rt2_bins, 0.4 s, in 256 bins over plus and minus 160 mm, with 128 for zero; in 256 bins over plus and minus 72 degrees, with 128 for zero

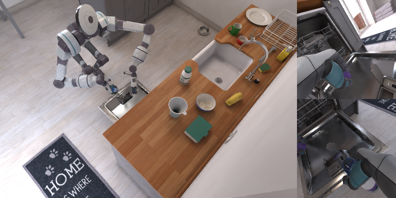R 538 -5 123, 7 77 -64, 57 -55 -60, 11, tips 21 42 151, 31 80 153, 6 67 152. L 736 88 194, 26 -18 -95, -77 55 -32, 21, tips 24 -35 154, 31 -77 155, 5 -76 154. Base. Camera 1587 -725 2147, -30 38 -87, 72 69 5

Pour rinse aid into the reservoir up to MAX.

0 115 135 119 128 136 127 255 128 128 128 128 128 128 128 128 128 128 128 128 128 128 128 240 128 131 128 128 125 128 128 128 128 128 128 128
